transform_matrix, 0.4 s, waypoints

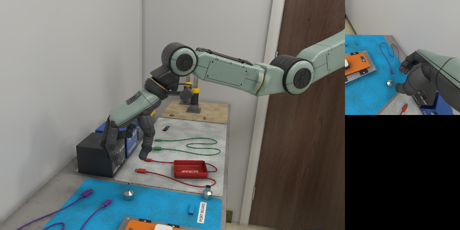R 707 554 127, 0 -1 -100, 80 60 0, 43, tips 20 25 148, 31 87 150, 8 87 150, -14 48 79. Camera 408 1090 461, 32 -88 -35, -94 -35 4
matrix: -0.603 0.797 -0.002 0.707 0.797 0.603 -0.005 0.554 -0.003 -0.005 -1.000 0.127; gripper: 0.043; thumb: 0.020 0.025 0.148; index: 0.031 0.087 0.150; middle: 0.008 0.087 0.150; ring: -0.014 0.048 0.079

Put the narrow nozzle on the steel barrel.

matrix: -0.603 0.798 -0.002 0.708 0.798 0.603 -0.005 0.554 -0.003 -0.005 -1.000 0.079; thumb: 0.019 0.025 0.148; middle: 0.008 0.086 0.150; ring: -0.013 0.049 0.079
